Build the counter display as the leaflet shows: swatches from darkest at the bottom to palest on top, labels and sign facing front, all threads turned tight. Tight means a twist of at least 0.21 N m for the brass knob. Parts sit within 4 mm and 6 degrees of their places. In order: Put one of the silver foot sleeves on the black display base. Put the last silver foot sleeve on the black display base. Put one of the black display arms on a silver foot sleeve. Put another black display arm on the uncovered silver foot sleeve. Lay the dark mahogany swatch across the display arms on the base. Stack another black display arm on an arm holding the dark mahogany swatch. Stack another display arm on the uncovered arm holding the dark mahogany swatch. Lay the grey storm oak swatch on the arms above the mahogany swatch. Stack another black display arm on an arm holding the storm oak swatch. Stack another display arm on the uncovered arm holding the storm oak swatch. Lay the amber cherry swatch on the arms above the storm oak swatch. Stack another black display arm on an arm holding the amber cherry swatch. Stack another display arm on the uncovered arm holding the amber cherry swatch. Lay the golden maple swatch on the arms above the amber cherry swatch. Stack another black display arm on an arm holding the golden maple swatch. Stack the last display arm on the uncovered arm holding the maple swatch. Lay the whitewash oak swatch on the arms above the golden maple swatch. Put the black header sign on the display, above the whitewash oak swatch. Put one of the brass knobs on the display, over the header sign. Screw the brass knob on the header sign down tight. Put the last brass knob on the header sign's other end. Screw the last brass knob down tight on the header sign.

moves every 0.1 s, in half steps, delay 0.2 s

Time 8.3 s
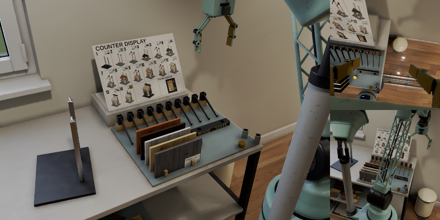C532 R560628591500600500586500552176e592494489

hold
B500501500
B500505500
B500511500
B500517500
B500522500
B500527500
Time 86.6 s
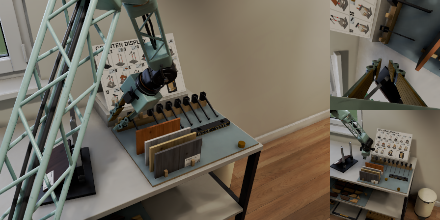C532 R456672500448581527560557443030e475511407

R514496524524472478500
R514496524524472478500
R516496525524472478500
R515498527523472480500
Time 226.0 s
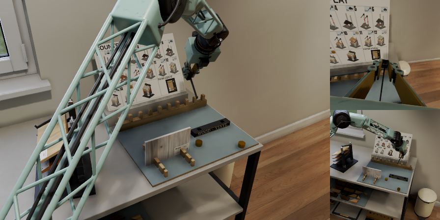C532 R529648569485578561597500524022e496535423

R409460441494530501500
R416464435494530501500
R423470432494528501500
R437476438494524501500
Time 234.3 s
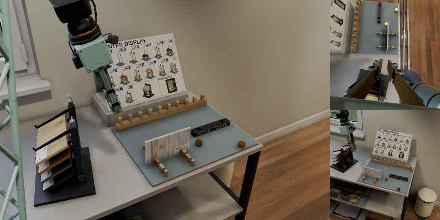C532 R465631464524597509542498409021e441482360

R600544545495494513500
R598548544496494512500
R595554541497494510500
R586562537497494510500
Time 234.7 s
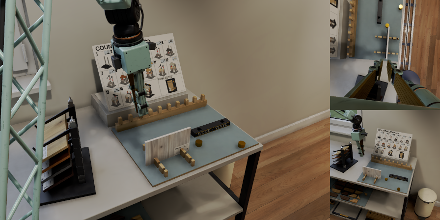C532 R486640473512599504546498411017e454489375

R572568531498496509500
R553568523498498506500
R532560515500498503500
R512548507
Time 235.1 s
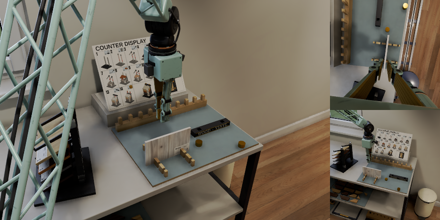C532 R504652481502600500550500413017e469499390

R502530501
R497516500
R498506499501500498500
hold
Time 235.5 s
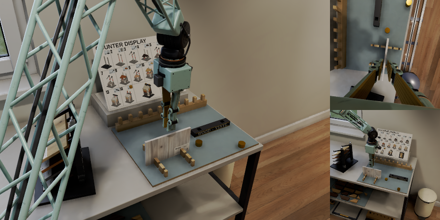C532 R508662483499600500551500414017e474504397

R500500500
hold
hold
hold
R500520500
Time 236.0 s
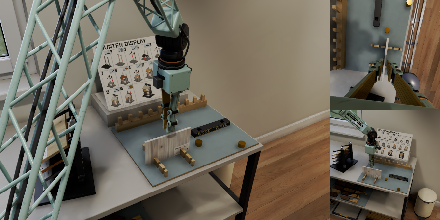C532 R508663482500600500551500414017e474504397

R502538501
R500552503
R500548500
R498536499
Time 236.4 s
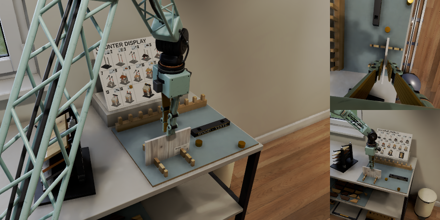C532 R508668483500600500551500414017e474505399

R498526499
R500514500
hold
hold
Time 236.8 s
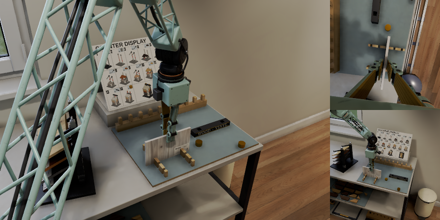C532 R508675483500600500551500414017e476509403

R500498500500500500483
hold
hold
hold
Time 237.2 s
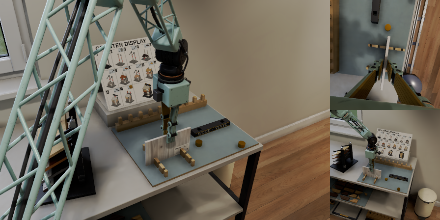C532 R508675483500600500551500414015e476509403

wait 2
R500478500
R500456500
R498430499
R496420499
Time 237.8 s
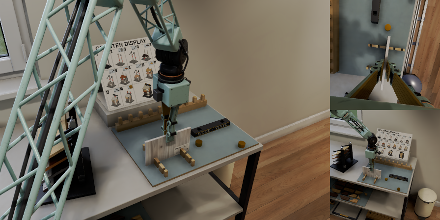C532 R508674483500600500551500414008e476509403

R485408496493506502500
R477404494489514504500
R469414494482522506500
R463426492477528510500
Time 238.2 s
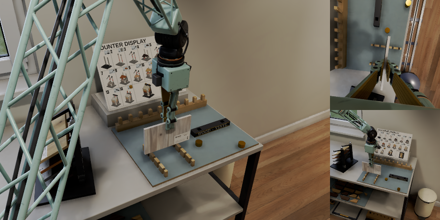C532 R507658482500600500549500413008e472502395

R462440493474532510500
R461446492474532510500
R459452491474532510500
R457458490476532512500
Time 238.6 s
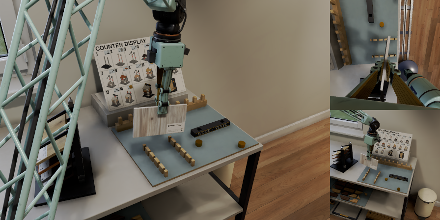C532 R500642481493599486532489406008e469501395

R457462490476532512500
R460462489476532512500
R459464491474532510500
R457466490473532512500
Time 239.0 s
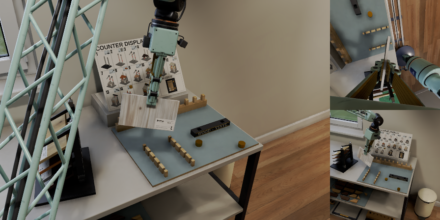C532 R491632479483595474512475404008e470504399

R457468490473530512500
R457470490475532513500
R456472491475532513500
R457472490476532512500
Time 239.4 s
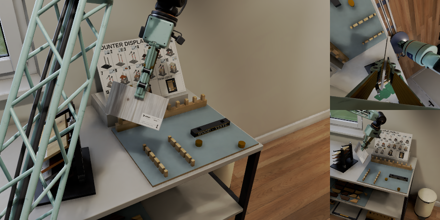C532 R482624477470588463492459409008e471508404

R455472490476532512500
R453472489476532512500
R453474489476532512500
R453476489473532512500
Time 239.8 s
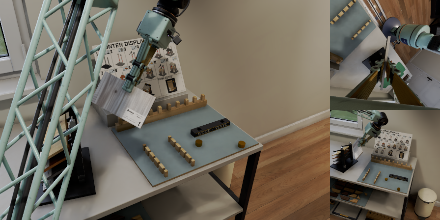C532 R473618475455579458476444420008e473510406

R451478487475532513500
R449480488476532512500
R445480485476534512500
R443482486476534512500
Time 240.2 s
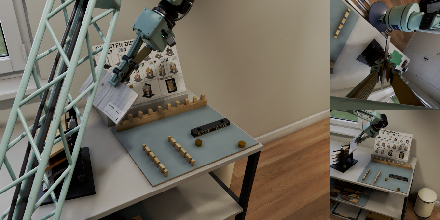C532 R463613473441568458464430438008e475510406

R441486484476532512500
R438492482475532509500
R432500480475532509500
R426510478477530510500
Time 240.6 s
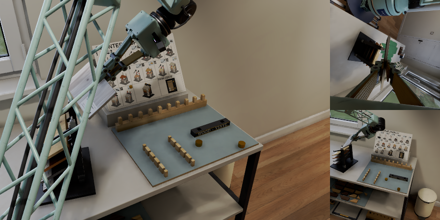C532 R451609470427557463458419460008e475508403

R417528476483524509500
R414544473488518506500
R414560471
R423572472
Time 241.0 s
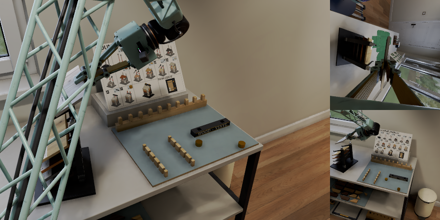C532 R436612465416547471457412482008e472505399

R445580482
R472580491498500499500
R494568498
R504554501
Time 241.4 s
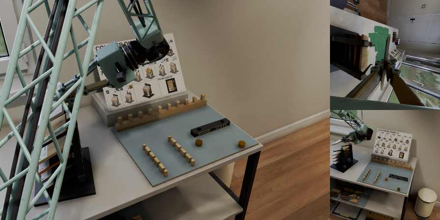C532 R420625460415545473458411485008e467506402

R509534502
R507520501
R503508500
hold
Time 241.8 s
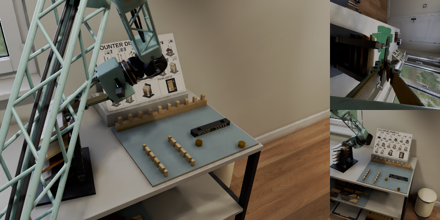C532 R419637460414544473458410486008e469511409

R500500500
hold
hold
hold
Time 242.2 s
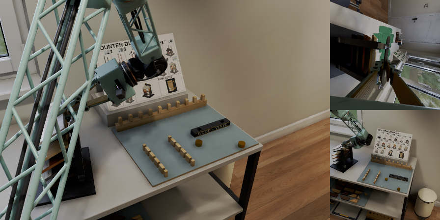C532 R420638460415545473457411486008e469511409

R502508501
R504518501499500502500
R503524500498500503500
R501522498
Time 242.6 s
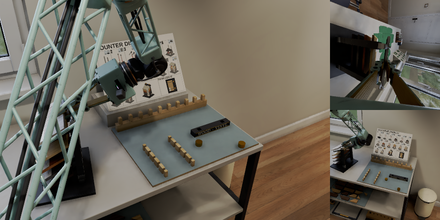C532 R420639460415545473457411486008e469511409

R498520499
R498516499
R497510500
hold
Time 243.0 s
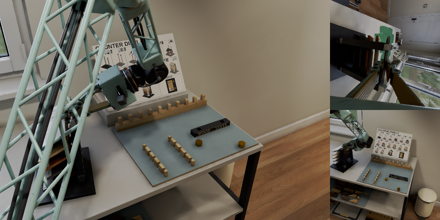C532 R420644460414544472458410487008e470515413

hold
R500502500500500500510
R500502500500500500509
hold
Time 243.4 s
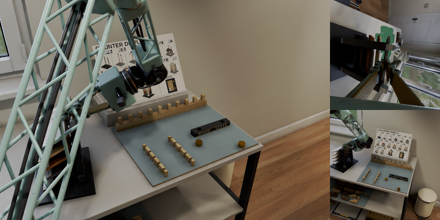C532 R420645460415544473458410486008e470515413

hold
hold
hold
hold
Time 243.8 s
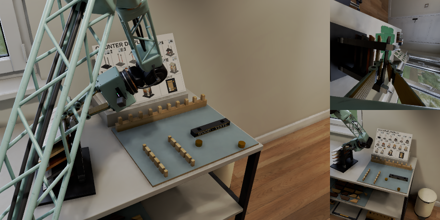C532 R420645460415544473458410486018e470515413

hold
R518490506
R534482511
R546480516501498498500
R548484520503494500500
R562494528508488499500
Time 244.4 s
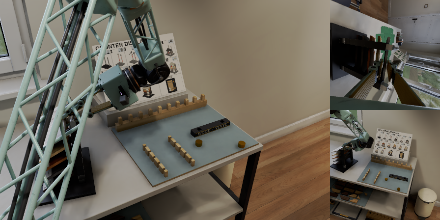C532 R423643461415544473458410486018e472515412

R577504538512482497500
R587512545517478495500
R590520550519474492504
R592524551522472492500
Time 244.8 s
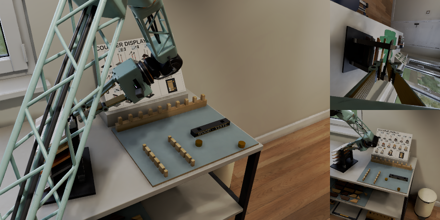C532 R436641467418548469457412478018e477518414

R589526552522470492507
R585526547522468492500
R581528546523470490503
R577526545523470490500
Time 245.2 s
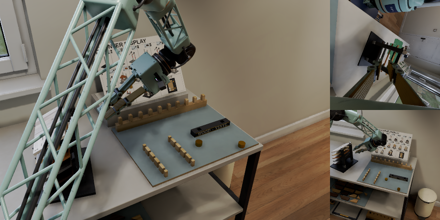C532 R455645477427557461459419458025e482526421

R577526545523470490503
R574526545523468490500
R574524542523470490500
R571524543526470490500
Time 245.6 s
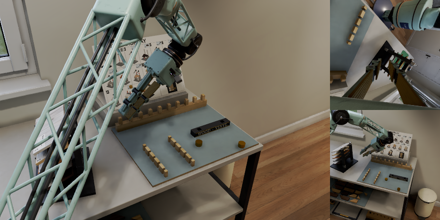C532 R472650486440567457466429438031e485534428

R570524540526470490505
R569524541524468488500
R571526543524468488503
R571526543524470488500
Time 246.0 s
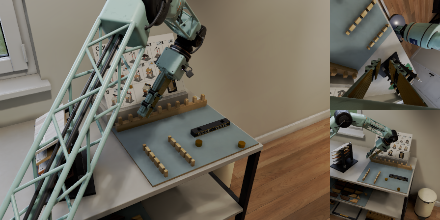C532 R488655494453577457478443421036e487540431

R572522541524470488503
R574522542524470488500
R575524544525468487500
R575526544527468488500
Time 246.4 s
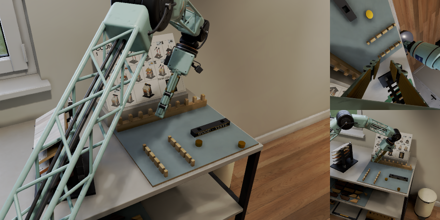C532 R503660503466586461493457410042e489544434

R574524545527470488500
R578526546526470490500
R581526548526470490500
R583528550527470488500
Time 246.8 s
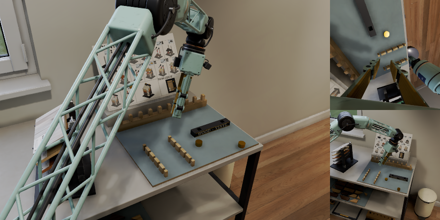C532 R518665511479593470511472405042e492546434

R585530551525470487500
R588534553525470487500
R589540555527472488500
R583540550524474488500
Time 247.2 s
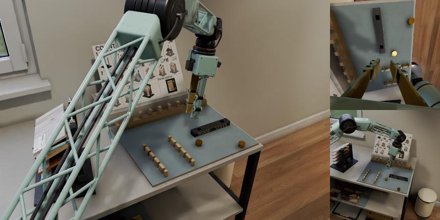C532 R536670521490598482530486406042e497550435

R571542543520478490500
R551544532516484492500
R531538519512490494500
R513528510509494495500
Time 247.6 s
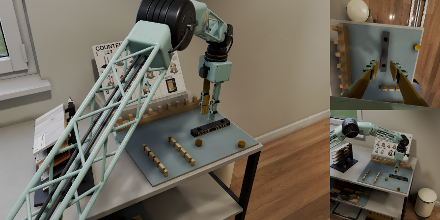C532 R553678530497600494547496412042e504556436

R503520505
R500506500
hold
hold
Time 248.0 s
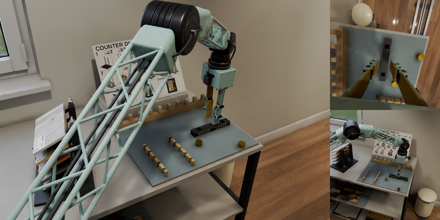C532 R557684533499600499551500414042e505558436

hold
hold
R499512502
R499524502
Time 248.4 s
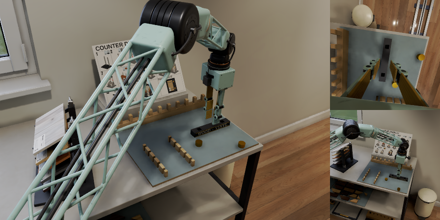C532 R557685533500600500551500414042e505557436

R500532500
R500530500
R500528500
R500528500
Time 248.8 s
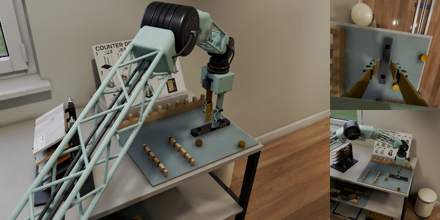C532 R557690533500600500551500414042e506559437

R500524500
R500520500
R500514500
hold
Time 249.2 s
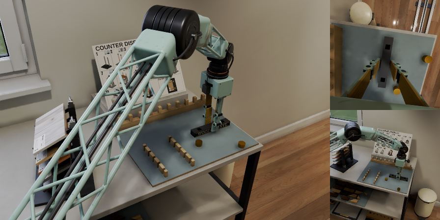C532 R557695533500600500551500414042e506562438

hold
R500500500500500500476
R500500500
hold
hold
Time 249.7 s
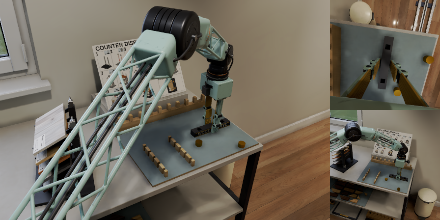C532 R557696533500600500551500414042e506562438

hold
hold
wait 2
R498482499502502501500
R492462497500504500500
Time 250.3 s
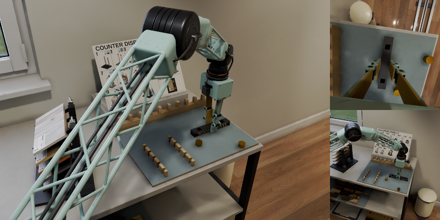C532 R557696533500600500551500414031e506563438

R474442485500510500500
R451436475500516500500
R431432461500522500500
R419434454497528500500
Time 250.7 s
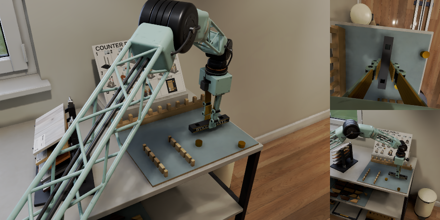C532 R553688531500600501546501411031e504557436

R411440451496530502500
R410442450495532503500
R408444449495534503500
R410448450496536505500
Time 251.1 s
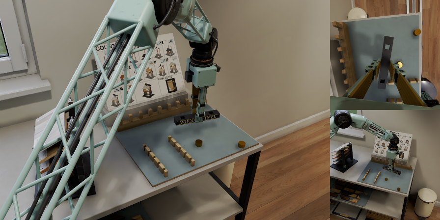C532 R536675522501600502528502404031e493537427

R408448449496538505500
R410448450496540505500
R409448451495540503500
R411452451495538503500
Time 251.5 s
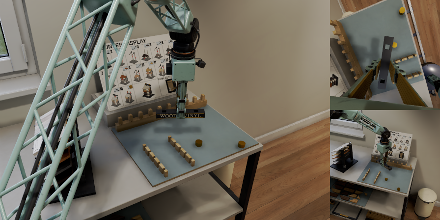C532 R517665512501600502501502400031e481522417

R411452451495538503500
R414452451498540503500
R413452452498540503500
R415452453496540505500
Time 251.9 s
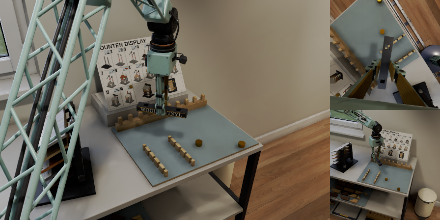C532 R499655502501600502473502404031e469509406

R413450455495540503500
R413450452495540503500
R410450450498538503500
R410450450498538503500
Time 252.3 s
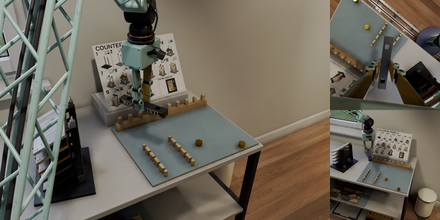C532 R481645492501600501446502416031e459499394

R408448449496538505500
R409450451495538503500
R407450450496536505500
R407450450498534503500
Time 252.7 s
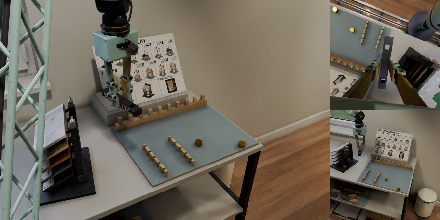C532 R462634482501600502425502434031e449491381

R407450447498532503500
R405456449496530505500
R410464453496526505500
R419474457496522505500
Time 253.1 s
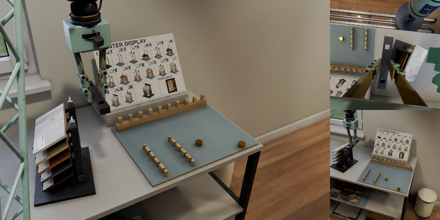C532 R443624471501600502411502454031e441485367

R439494468498516503500
R459512478498512503500
R479520491
R494516498
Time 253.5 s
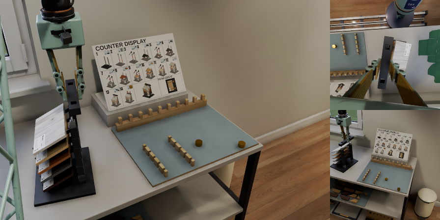C532 R428621463501600502405502468031e435482358

R499508502498500503500
hold
hold
hold
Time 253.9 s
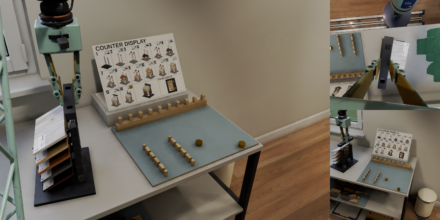C532 R426624462499600500405499470031e435482359

R503508500501500498500
R504518498
R503522500
R500520500
R500520500
